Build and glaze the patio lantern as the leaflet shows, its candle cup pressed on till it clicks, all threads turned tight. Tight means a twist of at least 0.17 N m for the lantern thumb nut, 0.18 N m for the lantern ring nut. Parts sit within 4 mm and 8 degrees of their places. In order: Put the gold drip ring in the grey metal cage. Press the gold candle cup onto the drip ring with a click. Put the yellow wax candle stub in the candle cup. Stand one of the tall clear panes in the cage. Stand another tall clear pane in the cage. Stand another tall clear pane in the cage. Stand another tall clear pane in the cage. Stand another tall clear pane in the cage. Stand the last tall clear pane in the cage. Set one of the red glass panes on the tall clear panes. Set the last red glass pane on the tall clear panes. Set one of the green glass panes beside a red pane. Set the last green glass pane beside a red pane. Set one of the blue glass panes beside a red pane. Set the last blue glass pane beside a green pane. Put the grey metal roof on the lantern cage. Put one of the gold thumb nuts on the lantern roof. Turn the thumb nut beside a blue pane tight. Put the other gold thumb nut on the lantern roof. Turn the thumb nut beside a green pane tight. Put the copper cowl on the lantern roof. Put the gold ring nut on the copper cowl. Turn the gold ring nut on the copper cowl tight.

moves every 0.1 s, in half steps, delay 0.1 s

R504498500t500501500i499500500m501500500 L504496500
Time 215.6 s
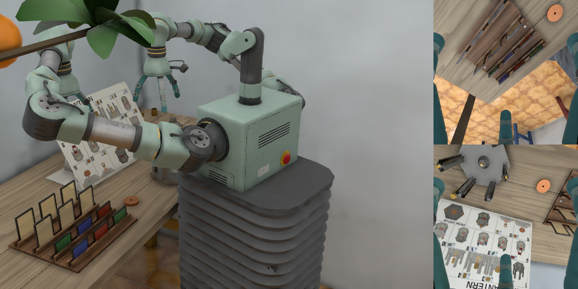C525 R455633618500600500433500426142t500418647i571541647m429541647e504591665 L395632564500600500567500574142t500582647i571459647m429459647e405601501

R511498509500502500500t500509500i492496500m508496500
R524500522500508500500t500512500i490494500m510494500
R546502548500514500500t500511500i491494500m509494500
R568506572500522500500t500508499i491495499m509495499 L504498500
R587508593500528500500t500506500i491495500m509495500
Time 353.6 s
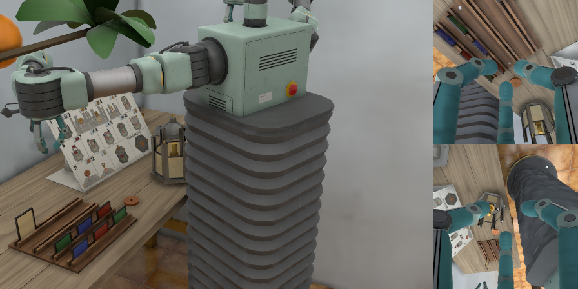C525 R519585669500600500540500408043t500470647i526515647m474515646e579551695 L381645547501600500416500555025t500520646i518490646m482490646e411582483

L429618416500480502500
L451636440
L471642461
L488624481
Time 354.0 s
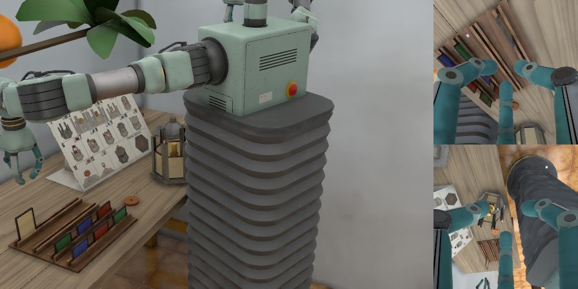C525 R519585669500600500540500408043t500470647i526515647m474515646e579551695 L369662533501600500410500544025t500520646i518490646m482490646e412583481

L497596492500498502500
L502556498
L504526498
hold
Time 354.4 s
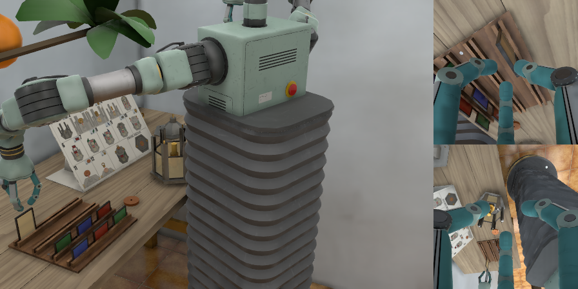C525 R519585669500600500540500408043t500470647i526515647m474515646e580551695 L367680531500600500410500543025t500520646i518490646m482490646e410587486

hold
hold
hold
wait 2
L504496502
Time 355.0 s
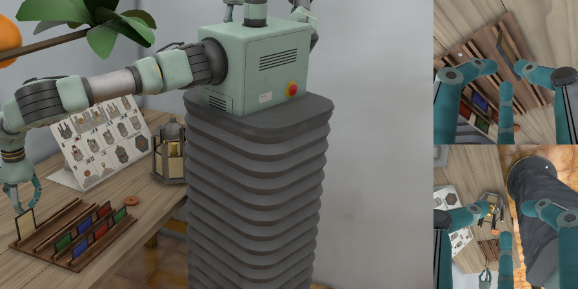C525 R519585669500600500540500408043t500470647i526515647m474515646e579551695 L367681531500600500410500543025t500520646i518490646m482490646e409588486

L504494504
hold
hold
hold
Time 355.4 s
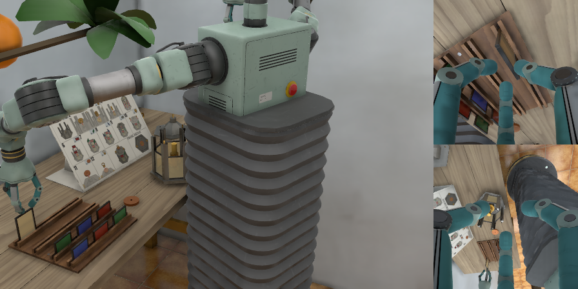C525 R519585669500600500540500408043t500470647i526515647m474515646e579551695 L367681531500600500410500543025t500520646i518490646m482490646e409588486

hold
L504514500
L504530500t500497500i497502500m503501500
L504544500t500496500i496502500m504502500
L502544500
L502530500t500496500i496502500m504502500
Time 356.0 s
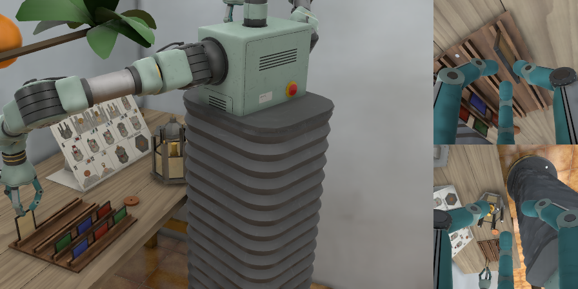C525 R519585669500600500540500408043t500470647i526515647m474515646e579551695 L367685531500600500410500543020t500518646i516491646m484491646e409589487

Lt500496500i496502500m504502500
Lt500496500i496502500m504502500
Lt500496500i496502500m504502500
Lt500501500i496503500m504503500
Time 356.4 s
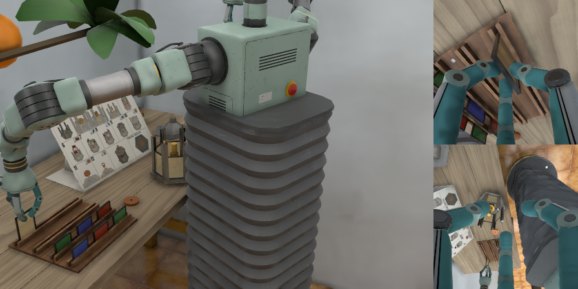C525 R519585669500600500540500408043t500470647i526515647m474515646e579551695 L367689531500600500410500543012t500514646i512493647m488493647e408590489

Li500501500m505503500
L502498500m505504500
Li501499499m505504499
Lt500495498i493504497m506504496
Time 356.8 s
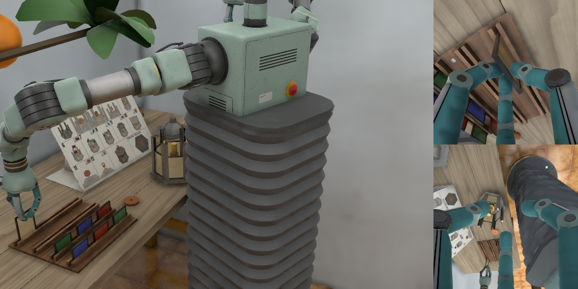C525 R519585669500600500540500408043t500470647i526515647m474515646e579551695 L367689531500600500410500543008t500515647i510494647m492495648e408590489

Lt500487493i483510490m514509489
L504494500t500479489i476514483m522513482
L504476500t500479488i476514482m523514481
L508456503
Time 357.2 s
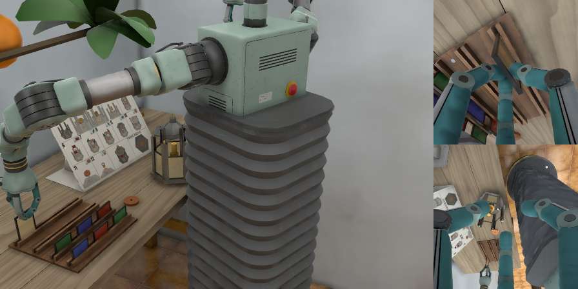C525 R519585669500600500540500408043t500470647i526515647m474515646e579551695 L367689531500600500410500543002t500513646i506496645m495496646e408591489

L526442520m523514481
L553438542
L585438569
L607436589500498500500
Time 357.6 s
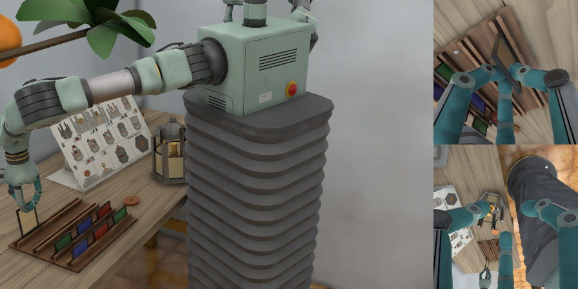C525 R519585669500600500540500408043t500470647i526515647m474515646e580551695 L370683534500600500410500543001t500512646i505496645m495496646e409588486

L620438600
L626438605
L626438605500498498500e473502540
L626436605e465504557
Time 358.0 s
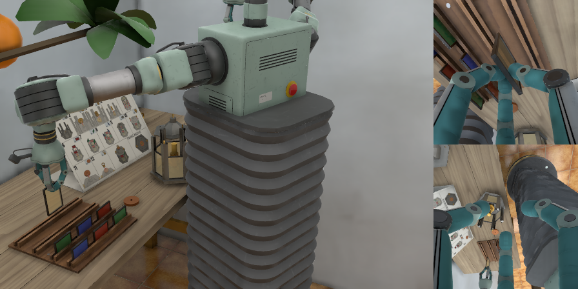C525 R519585669500600500540500408043t500470647i526515647m474515646e580551695 L384674546500600500409500542001t500512646i505496645m495496646e409587487

L628436605500496500500e458506577
L628438605e452508592
L628438605500496500500
L628438605
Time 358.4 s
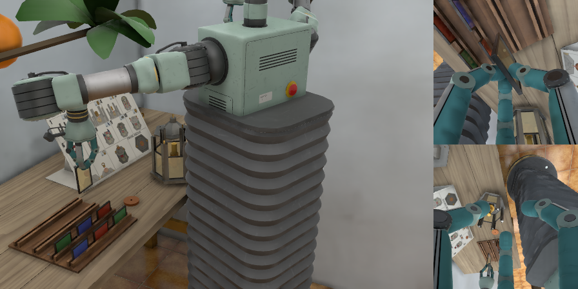C525 R519585669500600500540500408043t500470647i526515647m474515646e579551695 L406664564500600500409500541001t500512646i505496645m495496646e403588496

L626438605
L628440605500498498500
L628440605
L630444605500496498500e481500701
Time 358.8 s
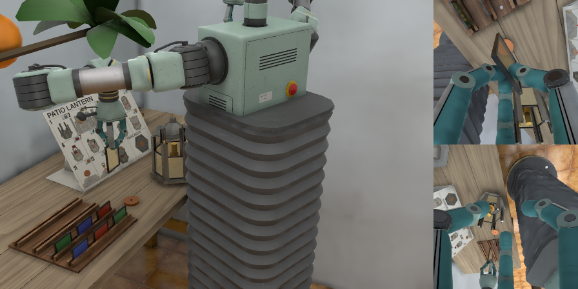C525 R519585669500600500540500408043t500470647i526515647m474515646e579551695 L425655581500600500408500540001t500512646i505496645m495496646e396590517

L630452605
L632460607502498500500
L634468607504498500500
L635476610508498501500
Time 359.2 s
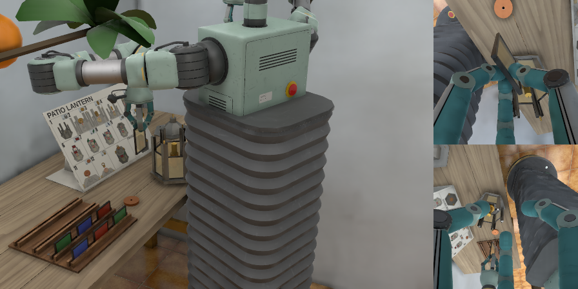C525 R519585669500600500540500408043t500470647i526515647m474515646e579551695 L444647597500600500408500538001t500512646i505496645m495496646e394590549

L635484610508498499500
L634492607510498499500
L626496603510498499500
L613502590
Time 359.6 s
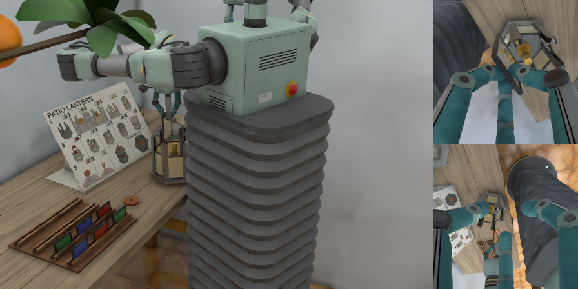C525 R519585670500600500540500408043t500470647i526515647m474515646e580551695 L465645614500600503407498537001t500512646i505496645m495496646e404592580

L583518565
L551530538504500498500
L523528516
hold
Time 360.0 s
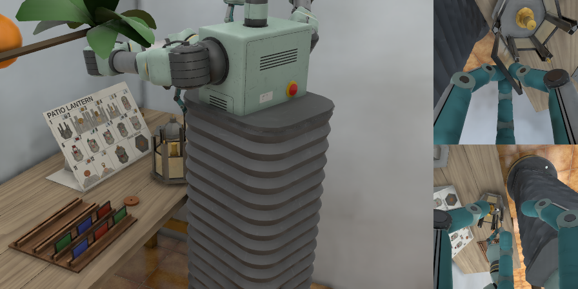C525 R520585670500600500540500408043t500470647i526515647m474515646e579551695 L480647627499600506407497536001t500512646i505496645m495496646e416594597

L500506498
L500500496
hold
hold
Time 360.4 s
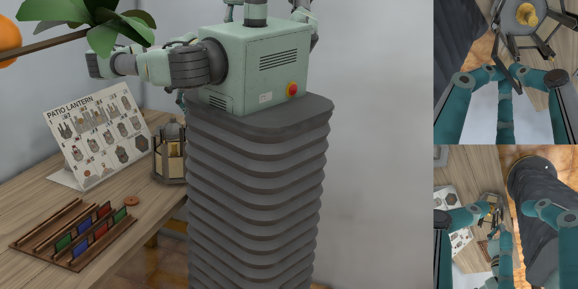C525 R519585669500600500540500408043t500470647i526515647m474515646e579551695 L481649628500600507407497536001t500512646i505496645m495496646e417596597

hold
hold
L497498494
hold
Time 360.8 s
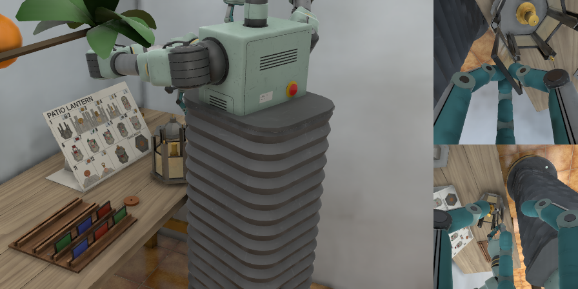C525 R519585670500600500540500408043t500470647i526515647m474515646e580551695 L481649628500600507407497537001t500512646i505496645m495496646e417596597

L497498494
hold
hold
hold
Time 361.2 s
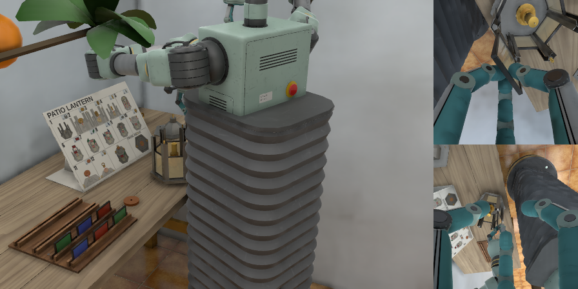C525 R519585670500600500540500408043t500470647i526515647m474515646e579551695 L481649627500600507407497537001t500512646i505496645m495496646e416596597

L500498496
L500504496
L500508496
L500512496498500498500
L498510494
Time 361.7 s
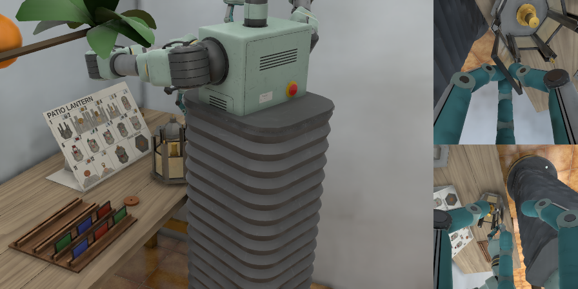C525 R519585670500600500540500408043t500470647i526515647m474515646e579551695 L481650627500600507407497537001t500512646i505496645m495496646e416597597

L498508494
L498508496498500502500
L502508500496500502500
L504510502492500503500
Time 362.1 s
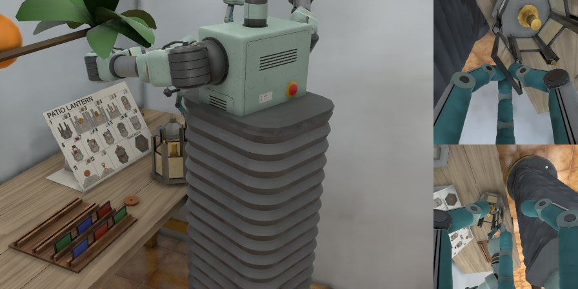C525 R519585670500600500540500408043t500470647i526515647m474515646e579551695 L480652627501600506407498537001t500512646i505496645m495496646e416598596

L504508504492500503500
L503510506492500503500
L504506504494500503500
hold
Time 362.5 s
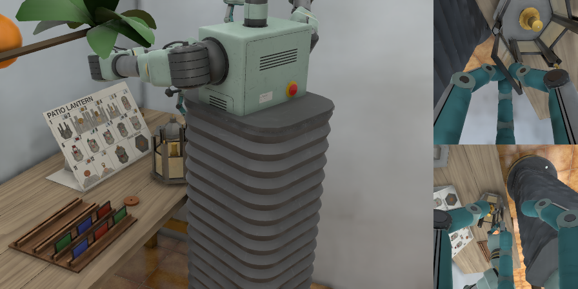C525 R519585670500600500540500408043t500470647i526515647m474515646e580551695 L481654628499600502407498537001t500512646i505496645m495496646e418598598

L500500498
hold
hold
L500516498
L500538498
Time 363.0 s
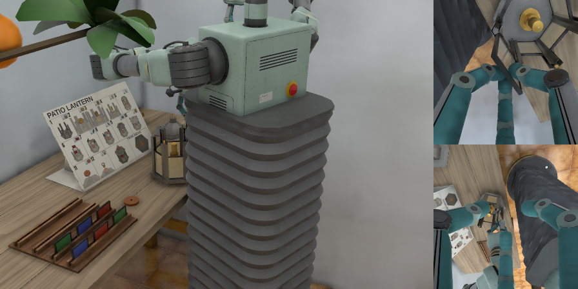C525 R519585670500600500540500408043t500470647i526515647m474515646e579551695 L481655628498600500407498537001t500512646i505496645m495496646e419598599

L500570496
L500592496
L500606496
L500610496
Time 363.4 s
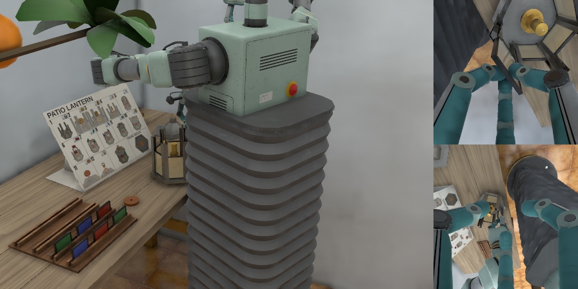C525 R519585670500600500540500408043t500470647i526515647m474515646e579551695 L481663628498600500407498537001t500512646i505496645m495496646e419604598

L500606496
L500594496
L500572496
L500550498t500485492i483510487m518511486
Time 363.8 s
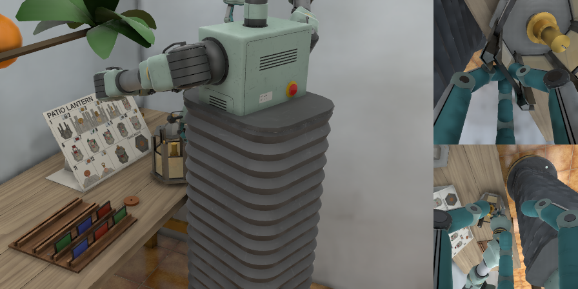C525 R519585670500600500540500408043t500470647i526515647m474515646e579551695 L481680628498600500407498537001t500512646i505496645m495496646e421615595

L500528498t500495497i494504496m507504496
Lt500501500i501500500m499500500
Lt500502500i502499500m498499500
Lt500503500i502499500m497499500
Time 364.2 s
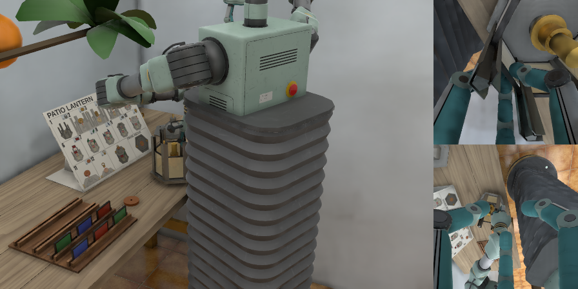C525 R519585670500600500540500408043t500470647i526515647m474515646e579551695 L481687628498600500407498537003t500513646i506496645m494496646e422619593

Lt500503500i503498500m497498500
hold
Li504498500m496498500
Lt500499500i504498501m495497500
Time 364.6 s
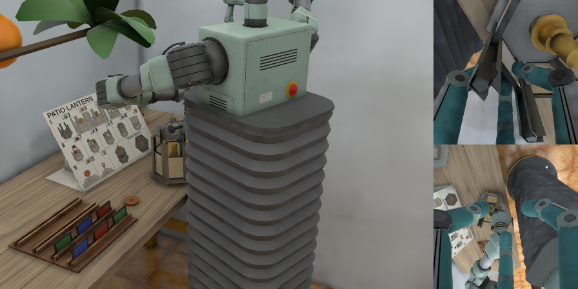C525 R519585670500600500540500408043t500470647i526515647m474515646e579551695 L481687628498600500407498537010t500517646i509494645m491494646e422619593

L500496498t500499500i504498501m495498500
L500478496i503499501
L500454496t500503501i505498501m495498501
L500422498500500498500
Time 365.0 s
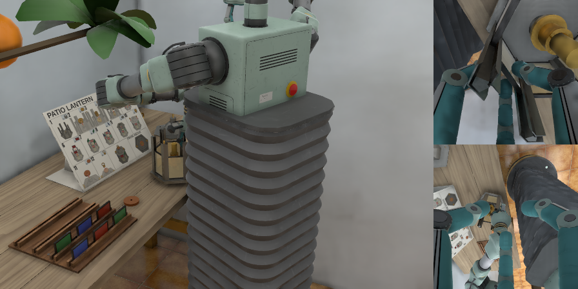C525 R519585670500600500540500408043t500470647i526515647m474515646e579551695 L481687628498600500407498537016t500517646i513492646m487492646e422619593

L495400494t500503500
L472396478i502499500
L444406453498500498500t500501500
L412424428498502498500
